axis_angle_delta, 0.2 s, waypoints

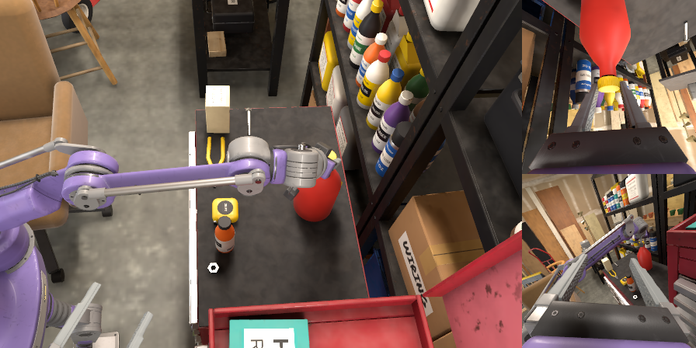R 361 -122 474, 44 90 -7, 80 -42 -43, 80. L 784 270 257, 45 55 -71, -77 64 0, 39. Camera 517 -331 1202, 9 51 -86, 99 -8 6

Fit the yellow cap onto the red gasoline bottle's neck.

right position: 0.0 0.0 0.0
left position: 0.0 0.0 -1.1; gripper: 3.7
